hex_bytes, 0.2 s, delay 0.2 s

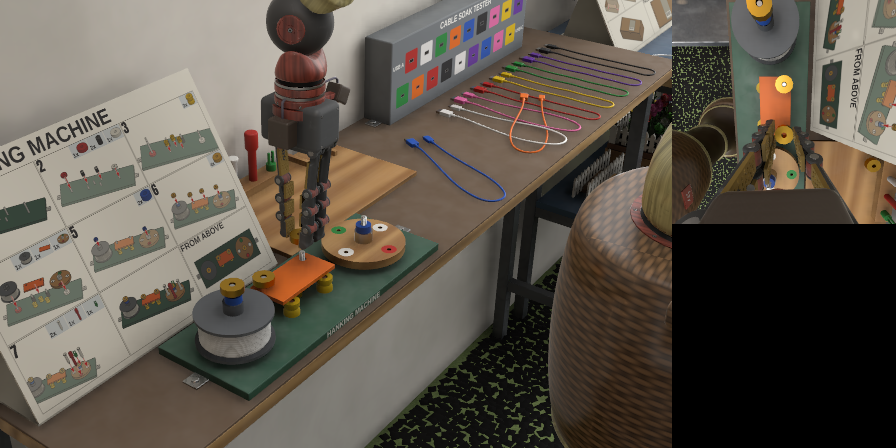R -49 665 1132, -2 100 -6, -83 1 56, 27. Base. Camera 761, 0 51 86, 100 0 0

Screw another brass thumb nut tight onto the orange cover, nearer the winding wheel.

80080285B800800800FFB800800800
